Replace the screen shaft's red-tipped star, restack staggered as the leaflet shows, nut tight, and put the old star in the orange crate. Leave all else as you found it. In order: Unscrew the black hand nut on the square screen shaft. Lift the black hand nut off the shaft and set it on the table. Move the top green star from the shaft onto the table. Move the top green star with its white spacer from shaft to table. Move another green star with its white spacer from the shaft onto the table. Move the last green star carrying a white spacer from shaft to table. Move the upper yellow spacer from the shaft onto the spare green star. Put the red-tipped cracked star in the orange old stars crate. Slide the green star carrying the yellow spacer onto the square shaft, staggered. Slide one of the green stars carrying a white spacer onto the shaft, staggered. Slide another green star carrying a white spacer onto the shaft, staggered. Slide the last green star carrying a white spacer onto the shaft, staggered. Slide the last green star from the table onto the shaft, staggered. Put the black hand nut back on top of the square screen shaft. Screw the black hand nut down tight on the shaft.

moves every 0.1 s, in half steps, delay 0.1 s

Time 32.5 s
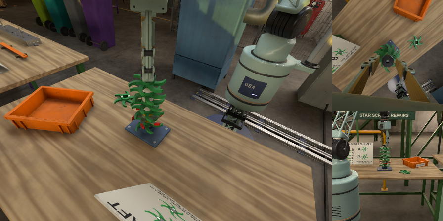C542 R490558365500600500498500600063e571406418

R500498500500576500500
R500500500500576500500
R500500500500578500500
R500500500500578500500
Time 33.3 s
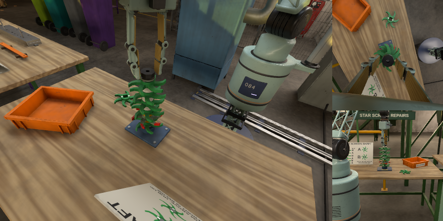C542 R490558365500600500592500538063e571406418

R500502500500578500500
R500502500500576500500
R500500500500576500500
R500500500500578500500
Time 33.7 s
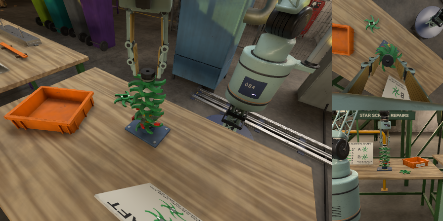C542 R490558365500600500598500479063e571406418

R500500500500578500500
R500500500500576500500
R500500500500576500500
R500500500500576500500
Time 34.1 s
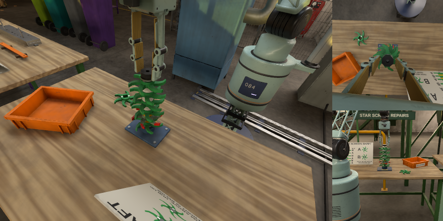C542 R490558365500600500569500427063e571406418

R500500500500578500500
R500500500500578500500
R500500500500578500500
R500500500500576500500
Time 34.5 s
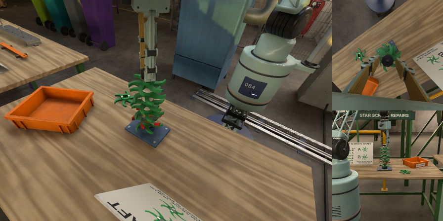C542 R490558365500600500515500401063e571406417

R500500500500576500500
R500500500500578500500
R500500500500576500500
R500502500500576500500
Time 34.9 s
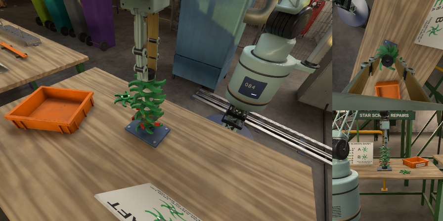C542 R490558365500600500456500410063e571406417

R500502500500578500500
R500500500500578500500
R500500500500576500500
R500500500500576500500
